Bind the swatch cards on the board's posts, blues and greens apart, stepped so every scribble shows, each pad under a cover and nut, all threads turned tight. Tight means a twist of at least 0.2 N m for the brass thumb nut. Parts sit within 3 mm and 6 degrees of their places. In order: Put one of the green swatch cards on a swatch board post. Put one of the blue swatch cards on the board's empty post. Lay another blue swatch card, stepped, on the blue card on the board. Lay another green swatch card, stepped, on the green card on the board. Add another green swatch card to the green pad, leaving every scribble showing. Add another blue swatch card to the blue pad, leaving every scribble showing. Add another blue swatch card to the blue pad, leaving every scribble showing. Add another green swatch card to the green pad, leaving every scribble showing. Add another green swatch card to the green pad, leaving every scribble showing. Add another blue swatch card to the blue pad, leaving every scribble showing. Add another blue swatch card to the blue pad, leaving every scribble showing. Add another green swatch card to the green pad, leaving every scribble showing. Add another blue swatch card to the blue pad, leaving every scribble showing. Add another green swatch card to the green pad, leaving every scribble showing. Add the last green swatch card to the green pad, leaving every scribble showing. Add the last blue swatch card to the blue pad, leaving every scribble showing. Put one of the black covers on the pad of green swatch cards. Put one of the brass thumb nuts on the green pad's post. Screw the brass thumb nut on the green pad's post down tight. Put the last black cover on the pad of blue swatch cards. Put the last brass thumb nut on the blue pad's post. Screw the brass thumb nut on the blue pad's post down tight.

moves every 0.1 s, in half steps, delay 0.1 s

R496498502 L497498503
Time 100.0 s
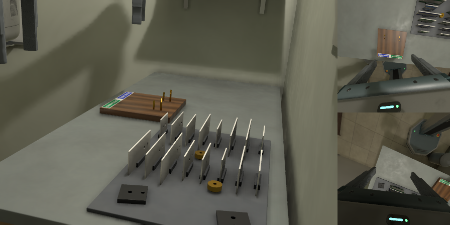C518 R435529411500600500501500600128e363475368 L479520522500600500500500400128e466451606

B498496504
B494486516
B489473531
R496500495 B485461543
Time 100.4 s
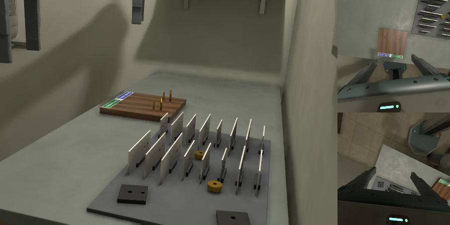C518 R438529411500600500497500600128e365475366 L478520523500600500503500400128e464451606

B482452552
L497498493 B481447558
B481447560
B482450557
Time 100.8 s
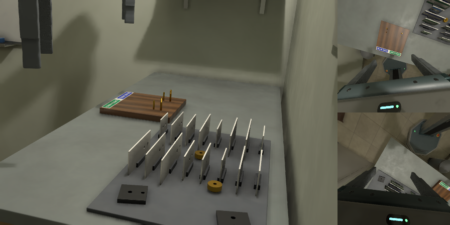C518 R449529404500600500481500598128e384475350 L470519521500600500519500402128e445451602

B484457549
B487466538
B492478525
B497491511
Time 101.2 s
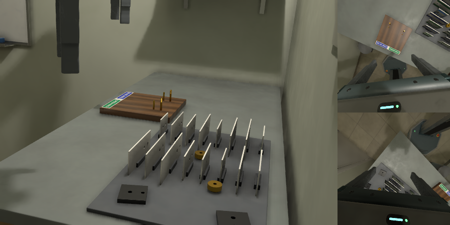C518 R460529401500600500468500595128e406476338 L465520520500600500533500405128e426451597

hold
hold
hold
hold
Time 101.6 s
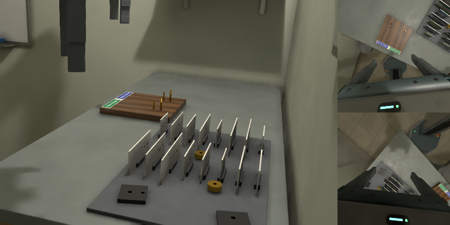C518 R461529403500600500467500594128e409476337 L465520522500600500534500406128e424451596

hold
hold
hold
hold
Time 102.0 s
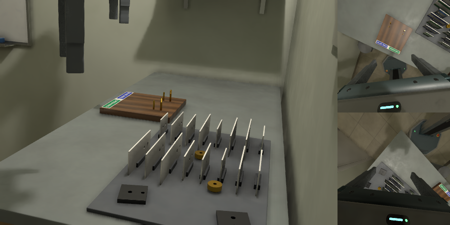C518 R461529401500600500467500594128e408475337 L465519520500600500533500406128e425451596

hold
hold
hold
hold
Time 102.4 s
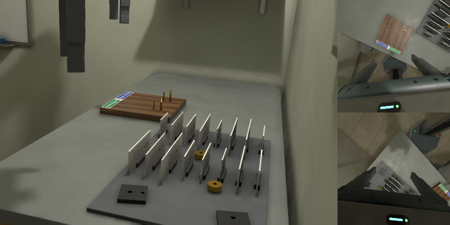C518 R461529402500600500467500594128e408475337 L465520521500600500534500406128e424451596

L509518505500512500460
L525540511500524500460
L543572518500540500460
L557592520500554500475
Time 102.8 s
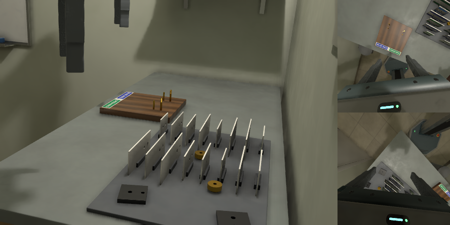C518 R461529402500600500467500594128e408475337 L468524522500600500525500403077e425454596

L563602523499562498500
L559598520499564498500
L547578516499554498500
L534556513501542497500e514540487
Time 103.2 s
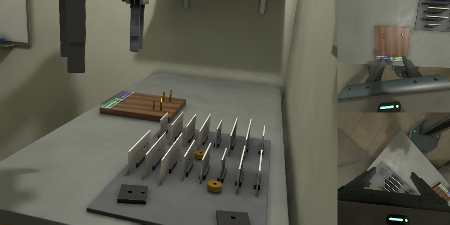C518 R461529402500600500467500594128e408475337 L479541525499600500488500401063e430468595

L518530507501524497500
L506512504
hold
hold
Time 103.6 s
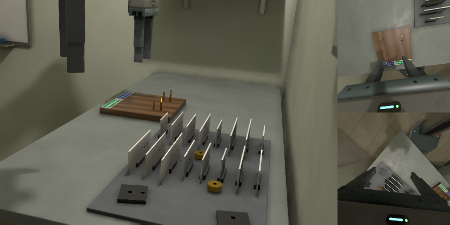C518 R461529402500600500467500594128e408475337 L483547526500600500474500403063e432473594

L496498502500500500500
hold
L498498501
hold
hold
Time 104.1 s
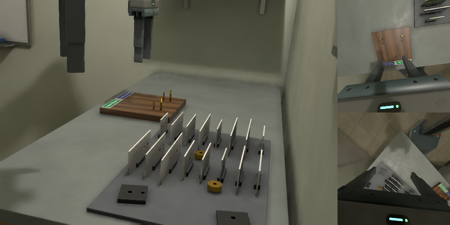C518 R461529402500600500467500594128e408476337 L483547526500600500474500403063e432473594

hold
hold
L496498502
L495496502
hold
L495496502
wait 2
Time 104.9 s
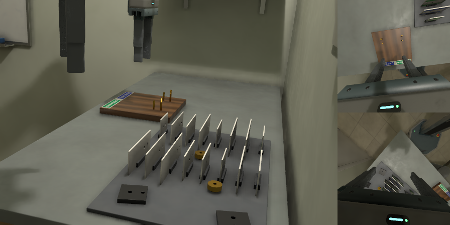C518 R461529402500600500467500594128e408476337 L482547526500600500474500403063e431473595

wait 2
R496500502500502500500
R497502503500506500500
R498504505503510501500
R500506509503514501500e508516499
R500508511504520500500e512522501
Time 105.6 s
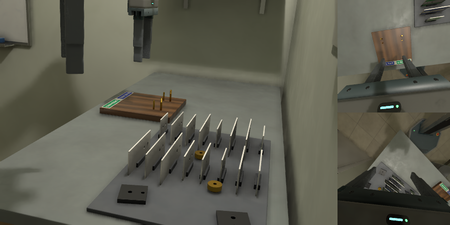C518 R461529402499600500470499595128e408476337 L482547526500600500474500403063e431473595

R501512513504524500500e513530501
R502514514505530502500e514526502
R502518519506534504500e517526503
R503518521506538504500e519528504
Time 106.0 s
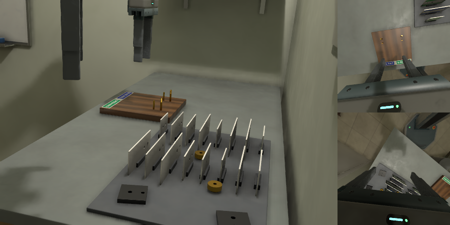C518 R462532404499600503483496599128e409479337 L482547526500600500474500403063e431473595

R504518524506540504500e522530505
R506520528506542504500e525528506
R505520531505546506500e528528509
R506520532505548506500e533526510
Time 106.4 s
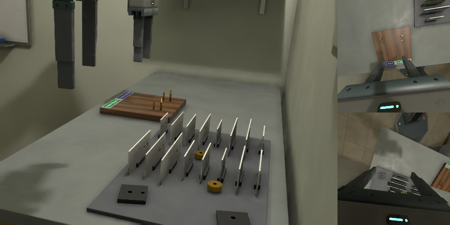C518 R463536408497600508508492599128e412484338 L482547526500600500474500403063e431473595

R507520536503550507500
R510518537503550507500
R510518542503552507500e538522516
R510516542501554508500e536514517 Le502500495
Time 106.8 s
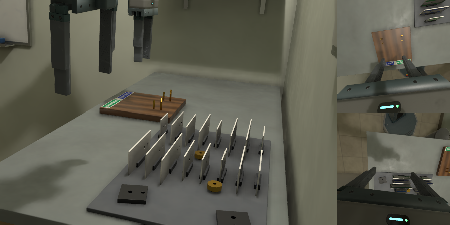C518 R465539414496599511538491592128e417488340 L482547526500600500474500403063e431473595

R510514542501554508500e539508520 Le502500495
R512512541499554507500e542506521 Le500502496
R512510541497556508500e545504522
R513508540494558507500e544496524 Le502502495
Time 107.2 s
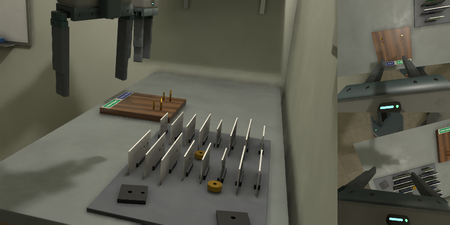C518 R467543421495599513565493576128e424490343 L482547526500600500474500403063e431472595

R513506538494556507500e540492526
R513504534494554505500e538486522 Le501502497
R510502528494552505500e534486522
R511500526493550503500e532480523
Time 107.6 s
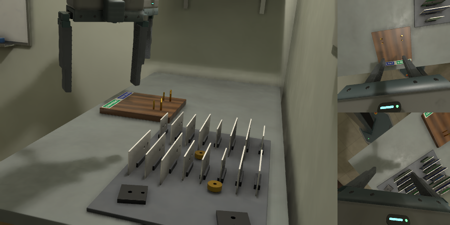C518 R470544427494599512587499549128e431489347 L482547526500600500474500403063e431472595

R510498522492548501500e529476520
R511496519492548501500e529476522
R511496515491546500500e527476521
R509494511491542500500e524474520
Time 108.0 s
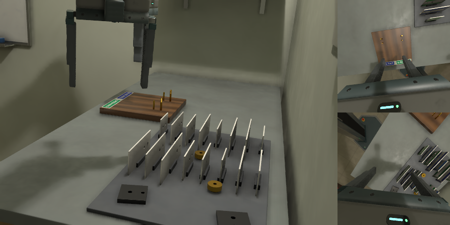C518 R473545431496600508598502520128e436485350 L482547526500600500474500403063e431472594

R510494509493540499500e518472516
R509494505493536499500e515472513
R508494503495534498500e513476514
R506494504494530496500
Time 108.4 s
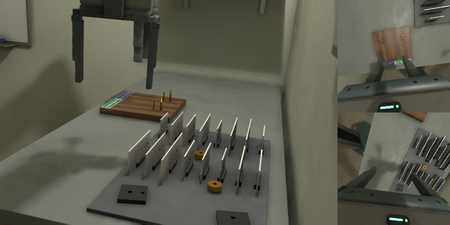C518 R475544433497600504600503495128e439480353 L482547526500600500474500403063e431472594

R505494502494524496500e513480514
R503494501495520498500
R503494501497516499500
R500494500497512499500e505488506
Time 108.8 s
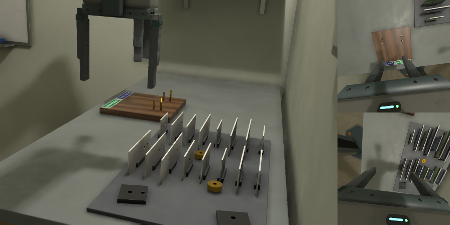C518 R476543433499600501598501478128e441477355 L482547526500600500474500403063e431472594

R500496500
hold
hold
hold
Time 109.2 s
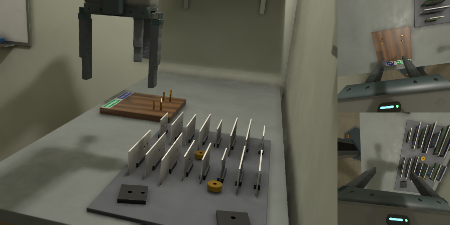C518 R477543433500600500596500473128e441475355 L482547526500600500474500403063e431472594

hold
R496496502
R495496502
R493496503
R495496502
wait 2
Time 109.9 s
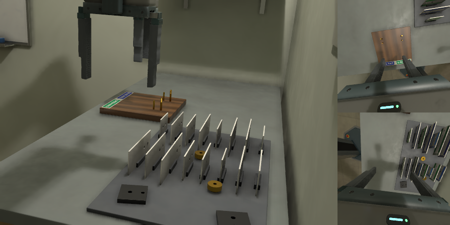C518 R476543433500600500596500473128e441475356 L482547526500600500474500403063e431472594

R517512495500500500460
R541528488500500500460
R571550482500500500460
R594564476499502498460
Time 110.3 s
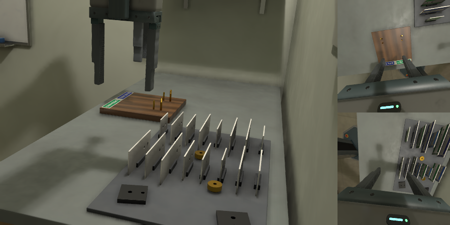C518 R481546431499600500596501473088e442476356 L482547526500600500474500403063e431472594

R605570471499502498460
R603570472501500497465e532512527
R583556476
R561540484
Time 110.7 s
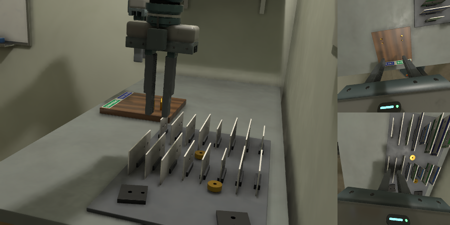C518 R499559427499600500596501473022e447479359 L482547526500600500474500403063e431472594

R534520492
hold
hold
hold
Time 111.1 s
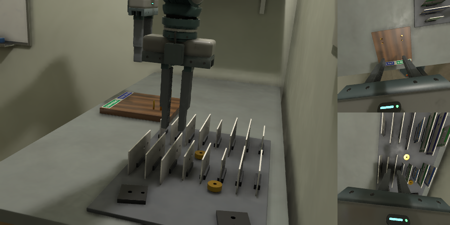C518 R505563425500600500596500473022e449480362 L482547526500600500474500403063e431472595

hold
R503514503
R510532502497502499500
R508546503
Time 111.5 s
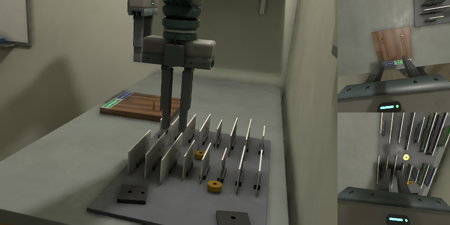C518 R506564425500600501596500473022e449480362 L482547526500600500474500403063e431472595

R503548503
R500544500
R497538499
R498522501
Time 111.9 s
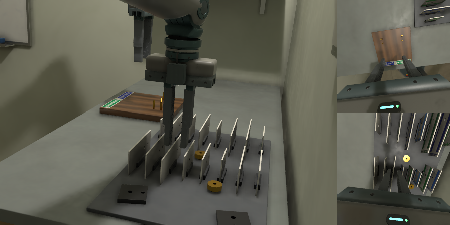C518 R507573425500600499596500472022e452483364 L482547526500600500474500403063e431472595

R496510502500500500478
hold
hold
hold
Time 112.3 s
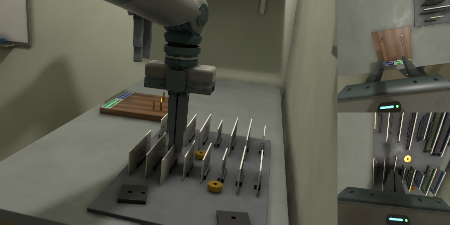C518 R507575425500600499596500472001e452484364 L482547526500600500474500403063e431472595

R498494501 L499498498497500499500
R498474501 L505492482492496497500
R499448503502500499500e497480499 L516486462485490491500
R496420511505504502500 L525476438479482487500
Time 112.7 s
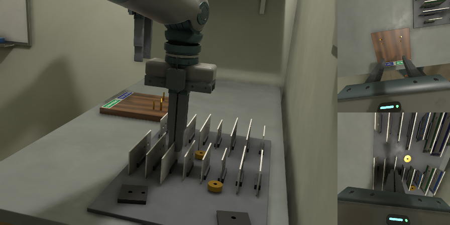C518 R507573425500600500596500472001e452484364 L483546525501600498475498403063e431472595

R492404521511508506500 L531472423473478484500
R486414543524518514500 L536468414468474482500
R484432566535528519500 L540468412467474480500
R479454581542534525500 L541466414467474480500
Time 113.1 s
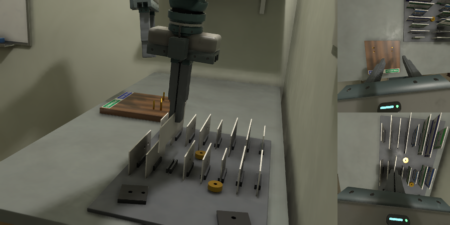C518 R506558430495599509594508466001e450479363 L489542511512598482488484402063e432473593

R482466587546536525500 L540466412468474482500
R482470587546538525500e499512498 L540464412466474482500
R482468587546538525500 L538464413466474482500
R482468587547538527500 L538464418468476482500
